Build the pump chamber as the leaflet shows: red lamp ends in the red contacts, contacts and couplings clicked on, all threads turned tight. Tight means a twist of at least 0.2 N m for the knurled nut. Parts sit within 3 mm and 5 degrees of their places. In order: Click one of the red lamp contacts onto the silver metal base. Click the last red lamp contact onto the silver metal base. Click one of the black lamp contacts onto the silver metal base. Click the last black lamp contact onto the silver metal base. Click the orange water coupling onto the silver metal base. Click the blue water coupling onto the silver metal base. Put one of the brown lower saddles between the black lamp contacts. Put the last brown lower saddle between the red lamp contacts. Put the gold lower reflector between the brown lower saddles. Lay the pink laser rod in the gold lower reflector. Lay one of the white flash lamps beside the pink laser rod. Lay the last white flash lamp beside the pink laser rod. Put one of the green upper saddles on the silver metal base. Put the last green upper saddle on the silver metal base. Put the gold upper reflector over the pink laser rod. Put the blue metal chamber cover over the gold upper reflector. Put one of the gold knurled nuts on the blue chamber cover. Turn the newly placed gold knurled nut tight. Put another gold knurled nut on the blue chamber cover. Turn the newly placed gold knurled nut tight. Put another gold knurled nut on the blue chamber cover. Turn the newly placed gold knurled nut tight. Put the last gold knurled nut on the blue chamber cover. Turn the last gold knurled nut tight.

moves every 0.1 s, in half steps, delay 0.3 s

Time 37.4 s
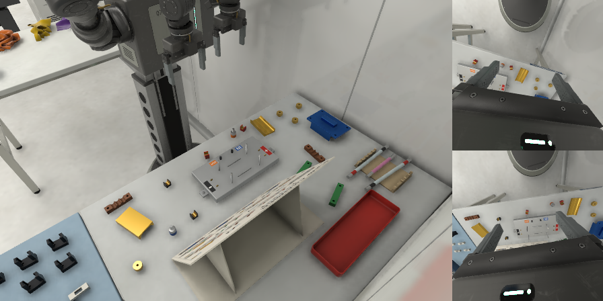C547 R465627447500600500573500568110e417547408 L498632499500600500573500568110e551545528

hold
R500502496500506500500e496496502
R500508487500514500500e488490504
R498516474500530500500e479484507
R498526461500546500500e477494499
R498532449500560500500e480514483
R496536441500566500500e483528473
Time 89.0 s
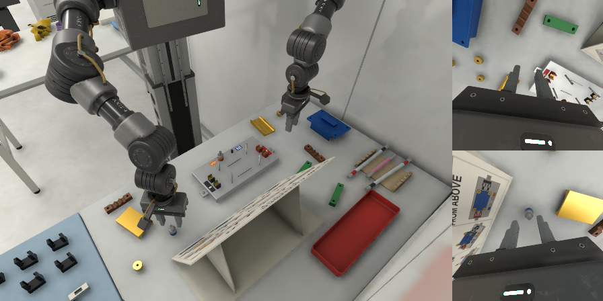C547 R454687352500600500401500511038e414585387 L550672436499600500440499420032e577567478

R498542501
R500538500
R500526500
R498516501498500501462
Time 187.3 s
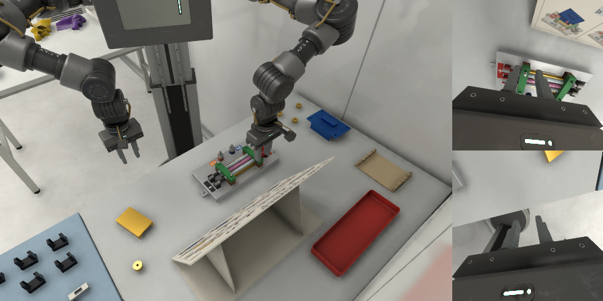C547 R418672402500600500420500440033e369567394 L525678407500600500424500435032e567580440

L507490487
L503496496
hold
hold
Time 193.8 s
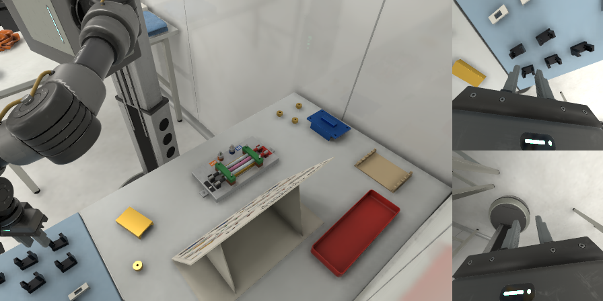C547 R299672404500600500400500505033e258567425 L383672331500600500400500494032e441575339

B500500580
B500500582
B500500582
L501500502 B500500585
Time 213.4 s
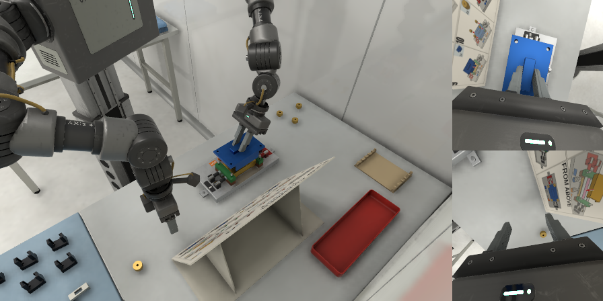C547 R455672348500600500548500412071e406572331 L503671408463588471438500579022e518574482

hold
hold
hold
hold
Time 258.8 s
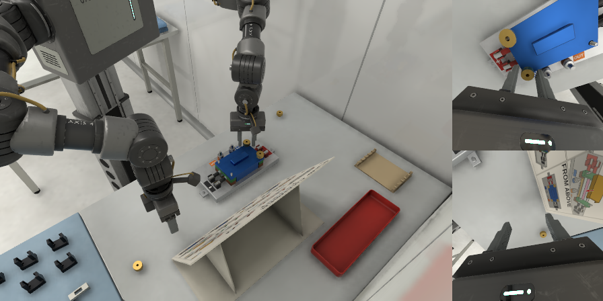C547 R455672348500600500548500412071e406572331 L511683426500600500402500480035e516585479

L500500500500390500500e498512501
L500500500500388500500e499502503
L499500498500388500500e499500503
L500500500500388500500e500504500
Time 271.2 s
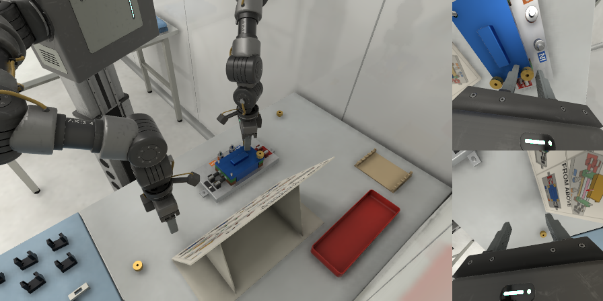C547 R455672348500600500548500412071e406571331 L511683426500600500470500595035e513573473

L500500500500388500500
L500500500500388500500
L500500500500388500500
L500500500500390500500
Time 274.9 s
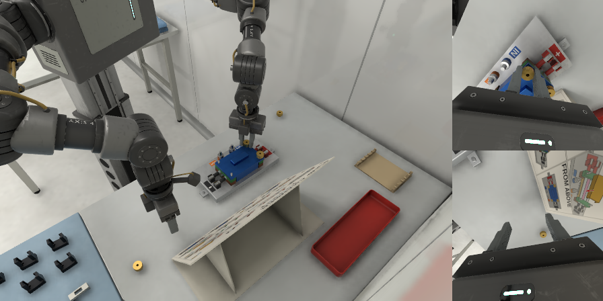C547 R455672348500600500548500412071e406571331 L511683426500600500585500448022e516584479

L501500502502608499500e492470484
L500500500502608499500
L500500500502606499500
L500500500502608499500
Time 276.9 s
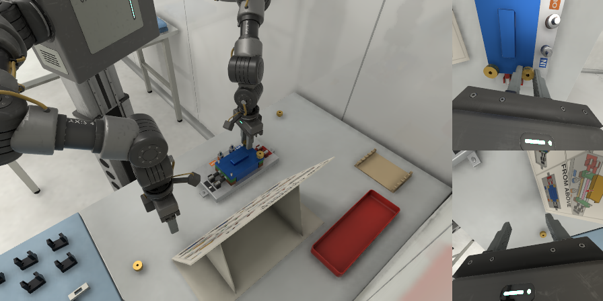C547 R455672348500600500548500412071e406571331 L512683426500600500452500588023e514575475

hold
hold
L500500500
hold
hold
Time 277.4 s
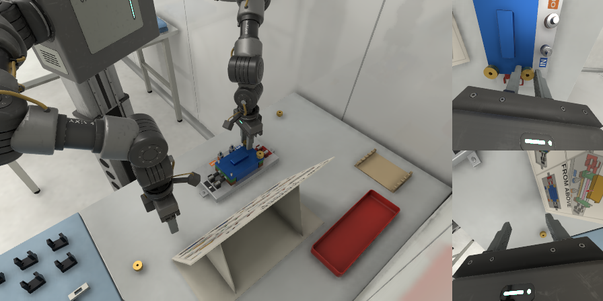C547 R455672348500600500548500412071e406571331 L511683426500600500453500588036e514575475

hold
hold
L501488502
L502478504500496500500
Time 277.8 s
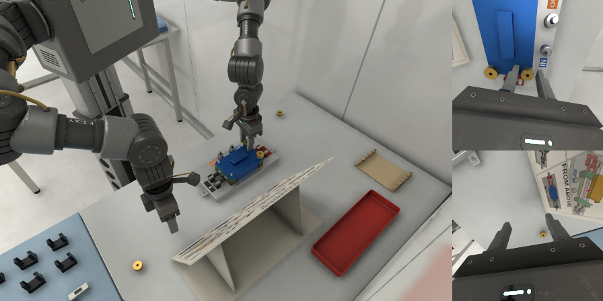C547 R455672348500600500548500412071e406571331 L511683426500600500453500589035e514575474

L506472511500486500500
L512472523500472500500
L524480537500456500500
L533492550500442500507
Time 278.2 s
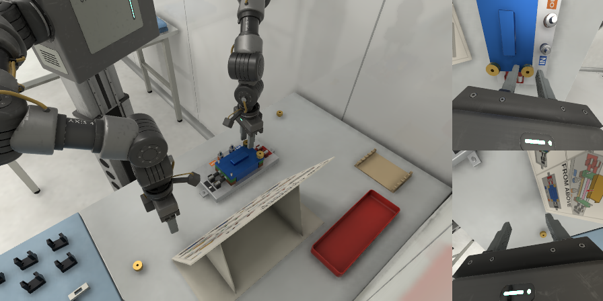C547 R455672348500600500548500412071e406571331 L512679427500600500449500586035e515573476

L533500555500436500500
L537500558500434500500
L536498556500434500500
L534500557500432500500
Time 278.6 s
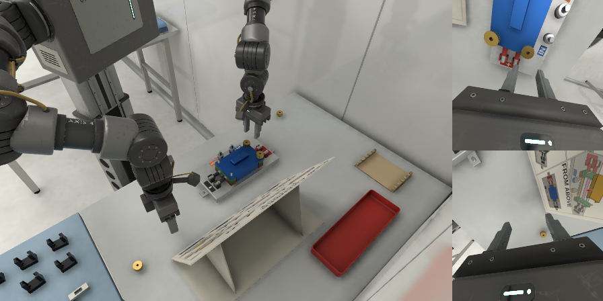C547 R455672348500600500548500412071e406571331 L518677436500600500420500560043e521572487

L534500557500432500500
L537500558500432500500
L536500556500432500500
L536500556500434500500
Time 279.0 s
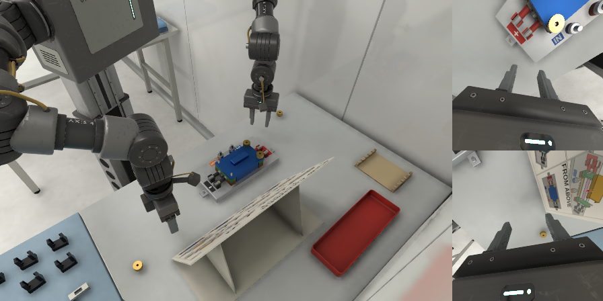C547 R455672348500600500548500412071e406571331 L526677449500600500401500514042e525575500

L536500556500434500500
L534500557500434500500
L535504554500432500500
L535510554500432500500
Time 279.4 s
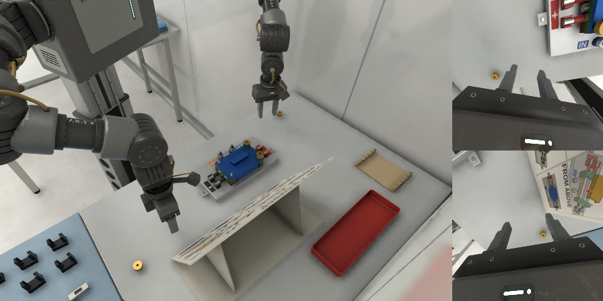C547 R455672348500600500548500412071e406571331 L533677461500600500407500464042e528577513

L534518552500434500500
L530526550500436500500
L529532548500432500500
L529534548500434500500
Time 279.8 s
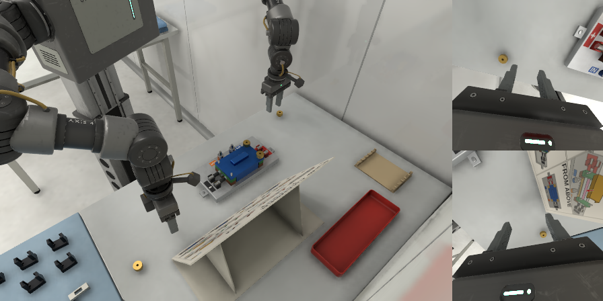C547 R455672348500600500548500412071e406571331 L541679472500600500435500424042e529580524

L526536541500444500500
L520536530500458500500
L512530519502474499500
L504520507
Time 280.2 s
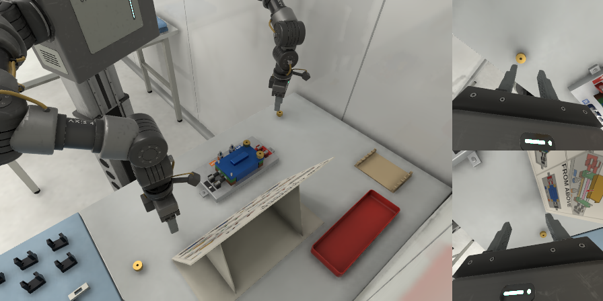C547 R455672348500600500548500412071e406571331 L547686482500600500477500403042e528587531

L500510500499498498500
hold
L500500500500500500500
hold
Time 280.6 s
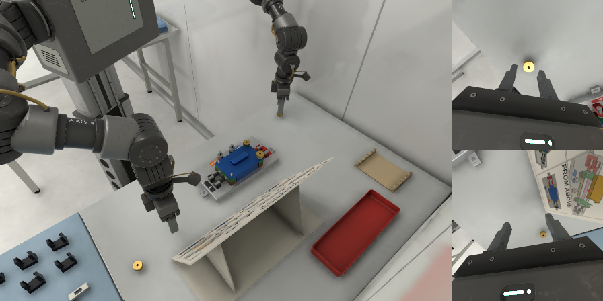C547 R455672348500600500548500412071e406571331 L548691484500600500489500401042e528590532

hold
L501506497
L501514497
L501526497e498510488
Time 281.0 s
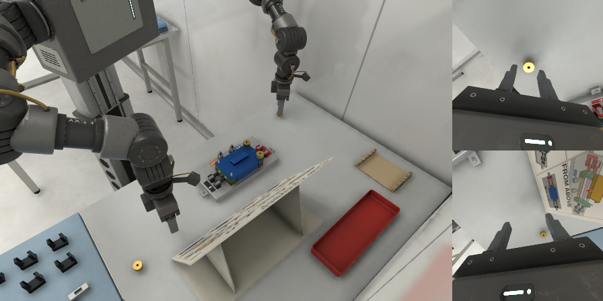C547 R455672348500600500548500412071e406571331 L549691485500600500489500401042e528590532

L502532499
L500526500
L500516500500500500460
L500508500500500500460
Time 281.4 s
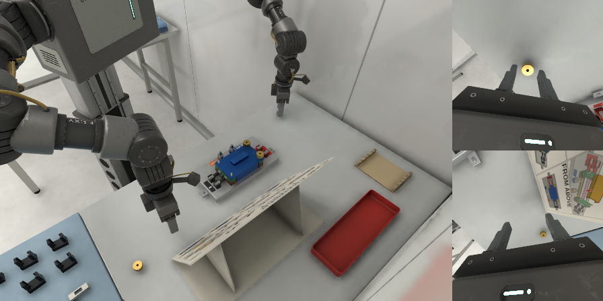C547 R455672348500600500548500412071e406571331 L549696484500600500489500401042e527592529

L500504500500500500460
L500502500500500500460
L500500500
hold
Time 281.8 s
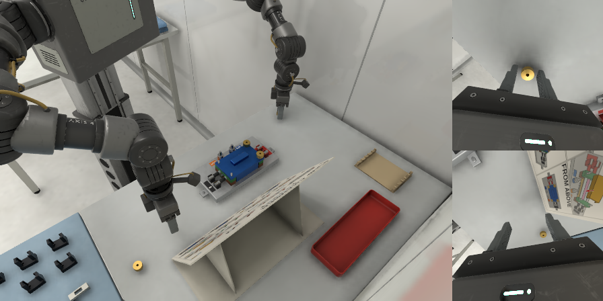C547 R455672348500600500548500412071e406571331 L549698484500600500489500401026e527594529

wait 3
L500490500
L498478496500498500500
L488458486500490500500
L477444474500478500500
L464436456500464500500
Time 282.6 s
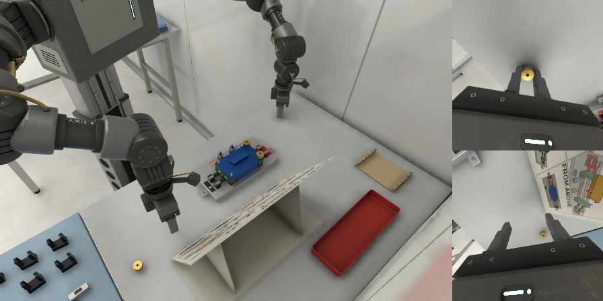C547 R455672348500600500548500412071e406571331 L549697484500600500489500401024e527593529

L452436442500454500500
L445440434500448500500
L444442428501446502500e503472444
L441456425501446502500e501464432
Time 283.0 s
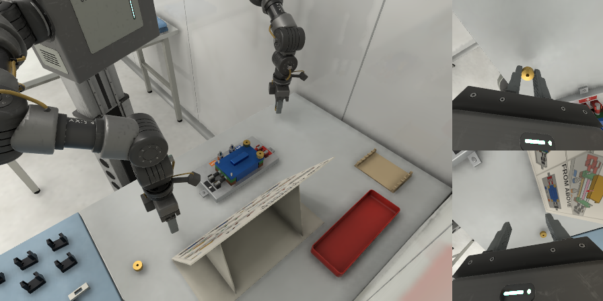C547 R455672348500600500548500412071e406571331 L543685477500600500509500400024e528588528

L438474424501446502500e496468428
L435490423500446500500e491484421
L435496419500446500500e484490413
L433498418500446500500e479498412
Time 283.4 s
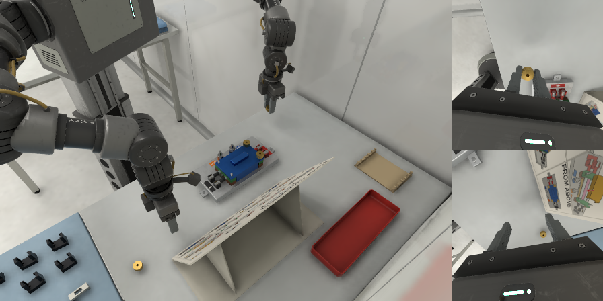C547 R455672348500600500548500412071e406571331 L531675461500600500547500412024e528582514

L431500414498446501500e474496412
L433500418498446501500e470496412
L433498418500446500500e464504413
L433498418500446500500e458502414
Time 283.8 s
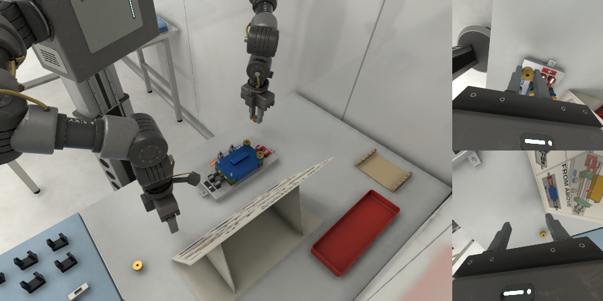C547 R455672348500600500548500412071e406571331 L517674444500600500578500437024e524581496

L432500416500444500500e450502409
L433500415500446500500e446506418
L433502420500448500500e441508418
L444506432498456501500e447498433
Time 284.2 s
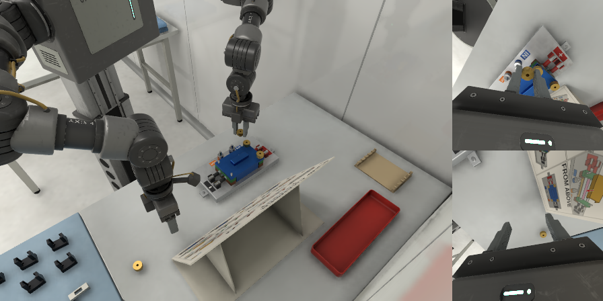C547 R455672348500600500548500412071e406571331 L503674426500600500596500472024e515581477

L457514448498466501500
L475516470499480498500
L490516489499490498500
L499508498
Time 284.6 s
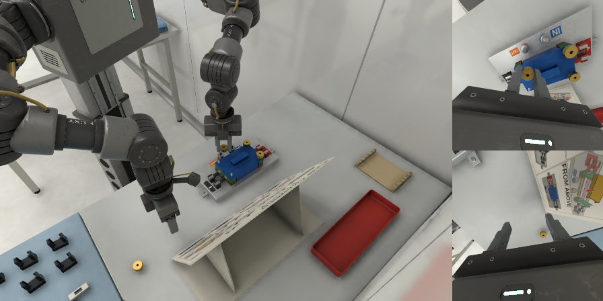C547 R455672348500600500548500412071e406571331 L490675410500600500600500508024e503582462

hold
hold
hold
L500504500
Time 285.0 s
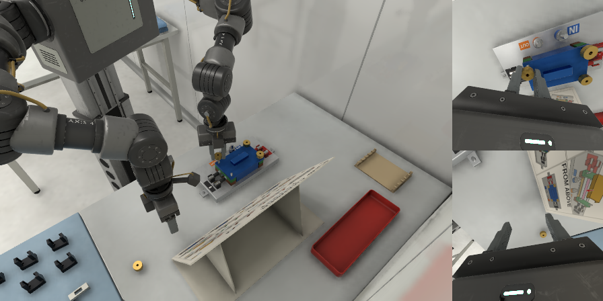C547 R455672348500600500548500412071e406571331 L487678407500600500599500515024e501584460

L500510500
L501514502
L501516502
L498516501
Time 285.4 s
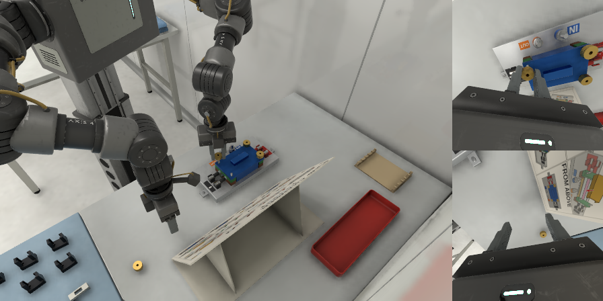C547 R455672348500600500548500412071e406571331 L487678407500600500599500515024e501585460

L498512501501508502500
L500506500501544502500
L500502500500582500500
L500502500500600500500e494472488
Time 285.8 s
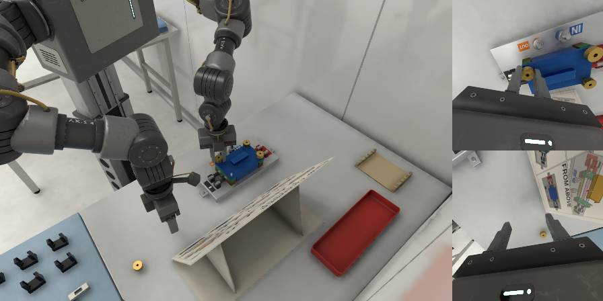C547 R455672348500600500548500412071e406571331 L487682407500600500599500514024e500587460

L500502500500604500500
L498502501500604500500
L498502501500604500500
L498502501500606500500e494486492
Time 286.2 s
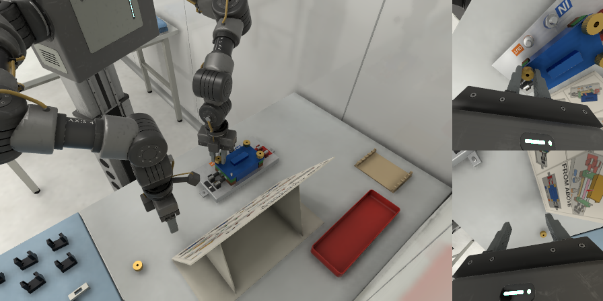C547 R455672348500600500548500412071e406571331 L487682407500600500590500456024e499582458

L498502501500606500500e497496499
L498502501500604500500
L498502501500604500500e499498503
L498500501500606500500e503508501
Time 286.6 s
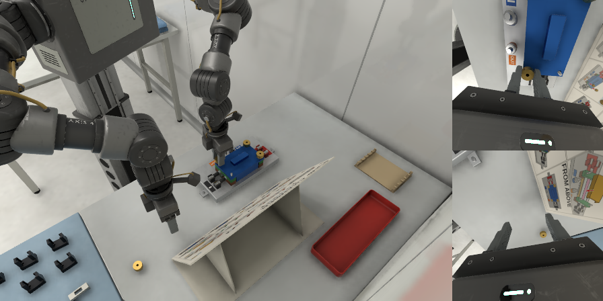C547 R455672348500600500548500412071e406571331 L488682407500600500533500406024e498578457

L498500501501606502500e503508505
L498500501501606502500
L498500501500604500500e499500498
L498500501498604501500e505504504
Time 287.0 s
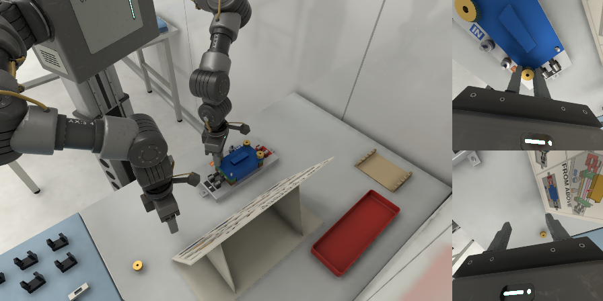C547 R455672348500600500548500412071e406571331 L488682407500600500457500410024e498578457

L498500501499604503500e504504503
L499500503500604500500e501500502
L499500503500604500500e502504499
L499500503501606502500e501500502
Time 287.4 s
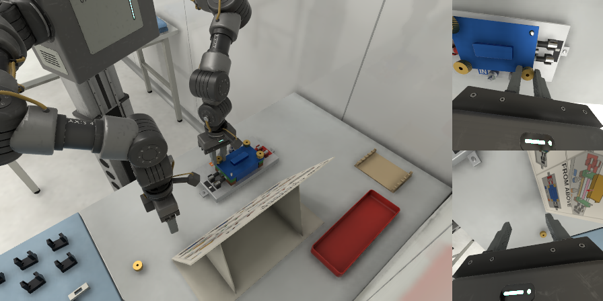C547 R455672348500600500548500412071e406571331 L487682407500600500406500466023e498578457

L499500503500604500500e501498502
L499500503500606500500e500500500
L499500503500606500500e502502504
L499500503500604500500e499496498
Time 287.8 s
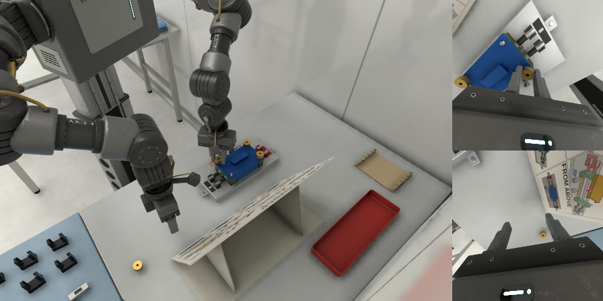C547 R455672348500600500548500412071e406571331 L487682407500600500409500542023e498578457

L499500503500604500500e500498500
L501500502500604500500
L501500502501598502500
L501500502500560500500
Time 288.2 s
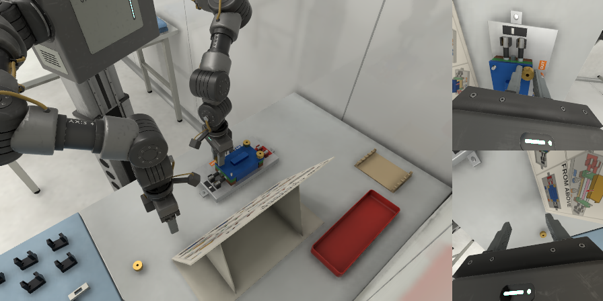C547 R455672348500600500548500412071e406571331 L487682407500600500465500594023e498578456

L501500502500522500500
hold
L501500502500500500500
L501500502500500500512
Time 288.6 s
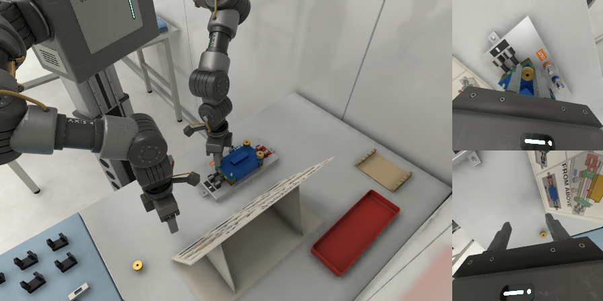C547 R455672348500600500548500412071e406571331 L487682407500600500520500598023e497575455

L501500502500504500500
L500500500500498500500
L500500500500454500500
L500500500500408500500
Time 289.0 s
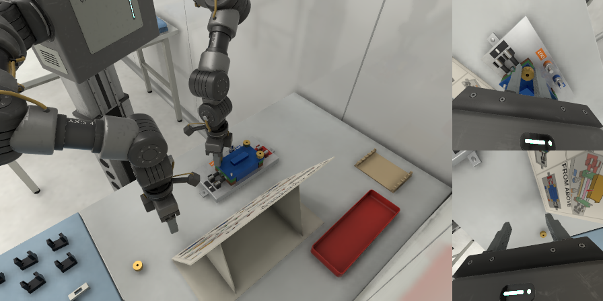C547 R455672348500600500548500412071e406571331 L487682407500600500522500598035e497575455

L500500500500388500500
L500500500500388500500
L500500500500390500500
L500500500500388500500
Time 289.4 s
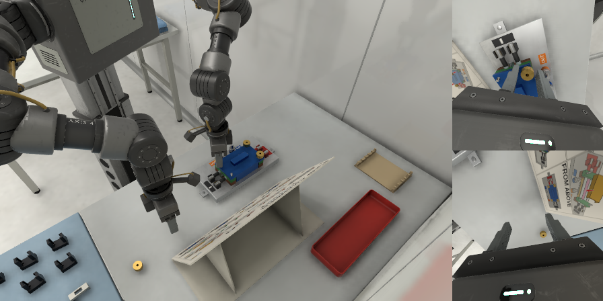C547 R455672348500600500548500412071e406571331 L487682407500600500468500595035e499579457

L498500501502388499500
L500500500500388500500
L499500498500390500500
L500500500500390500500
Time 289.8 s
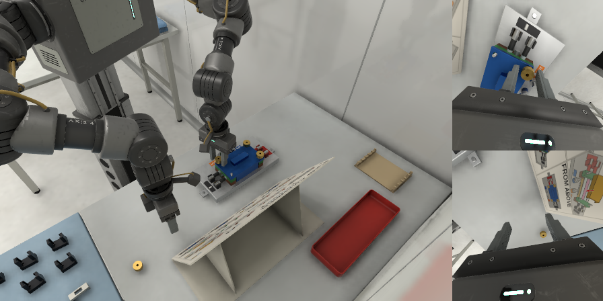C547 R455672348500600500548500412071e406571331 L487682407500600500408500540035e500586460

L500500500500390500500e500516504
L500500500500390500500e500500500
L498500501502388499500e497494495
L498500501502388499500e498500501
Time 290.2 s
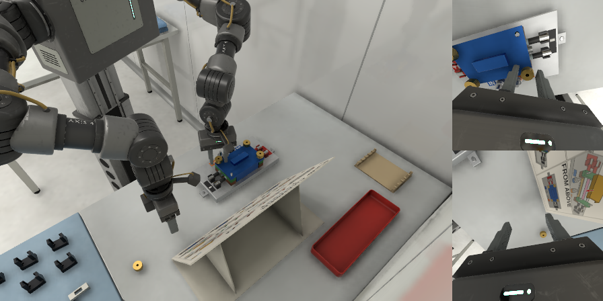C547 R455672348500600500548500412071e406571331 L487682407500600500408499460035e501591461

L500500500500388500500e500500500
L501500502500390500500e501502502
L501500502500390500500e501502502
L500500500500388500500e500498500
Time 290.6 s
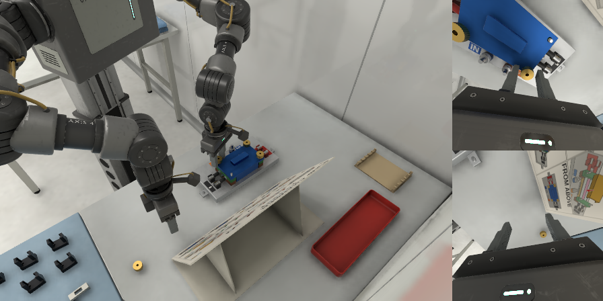C547 R455672348500600500548500412071e406571331 L487683407500600500467500406035e501591461

L500500500500388500500e500500500
L498500501500388500500e500500500
L500498500500390500500e500500500
L500498500501388502500e499500498
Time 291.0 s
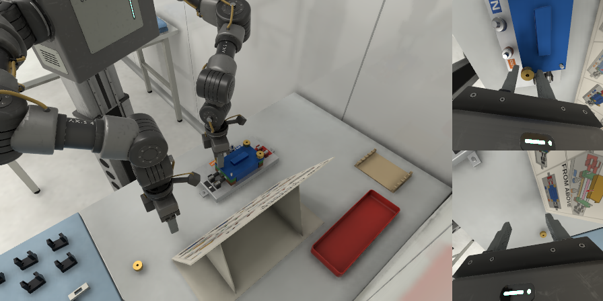C547 R455672348500600500548500412071e406571331 L487683407500600500548500412035e501591461

L500500500501390502500e499500498
L500500500500388500500e499498498
L500500500500390500500e500498500
L498500501500394500500
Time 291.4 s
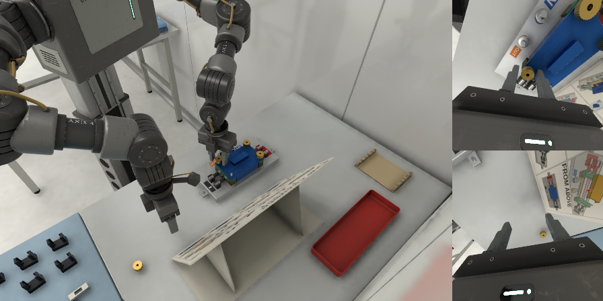C547 R455672348500600500548500412071e406571331 L487683407500600500597500475035e501591461

L499500503500420500500e501506502
L501500502500450500465e501492497
L502500499500478500500
hold
